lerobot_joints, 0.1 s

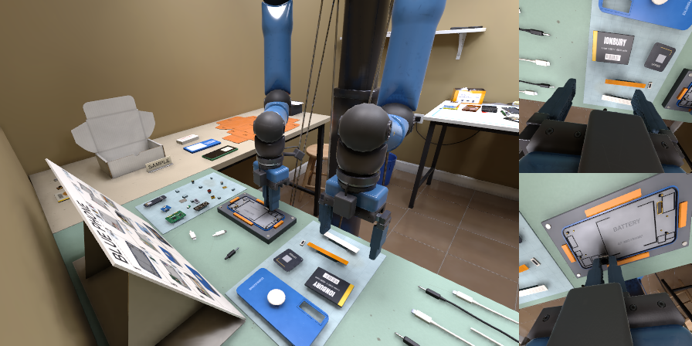R joints -38 8 91 -1 -100 46, 403 30 848, 0 -1 -100, -15 -99 1, 13. L joints 10 4 106 0 -110 -10, 450 282 902, 0 0 -100, 0 -100 0, 94. Torso joints 747. Base. Camera 834 442 1252, -61 -64 -46, -70 71 -6
{"right_j1.pos": -37.6, "right_j2.pos": 8.1, "right_j3.pos": 91.1, "right_j4.pos": -0.6, "right_j5.pos": -99.5, "right_j6.pos": 46.0, "right_grip.pos": 14, "left_j1.pos": 10.1, "left_j2.pos": 4.3, "left_j3.pos": 105.6, "left_j4.pos": 0.0, "left_j5.pos": -109.6, "left_j6.pos": -10.3, "left_grip.pos": 100, "t1.pos": 747.0, "forward.pos": 0.0, "left.pos": 0.0, "turn_left.pos": 0.0}

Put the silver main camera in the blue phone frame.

{"right_j1.pos": -40.5, "right_j2.pos": 10.4, "right_j3.pos": 87.1, "right_j4.pos": -0.1, "right_j5.pos": -97.9, "right_j6.pos": 41.5, "right_grip.pos": 10, "left_j1.pos": 10.1, "left_j2.pos": 4.3, "left_j3.pos": 105.6, "left_j4.pos": 0.0, "left_j5.pos": -109.6, "left_j6.pos": -10.3, "left_grip.pos": 100, "t1.pos": 746.9, "forward.pos": 0.1, "left.pos": -0.2, "turn_left.pos": 0.0}
